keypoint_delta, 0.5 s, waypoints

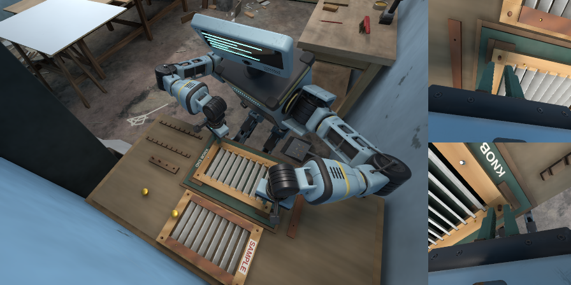R -30 731 503, 0 100 0, -63 0 78, 15. L 154 695 196, 0 100 0, -88 0 47, 20. Base. Camera 1675, -5 83 55, 100 6 0

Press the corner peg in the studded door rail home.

R500501500491500512510500488 L500500500 B500500500
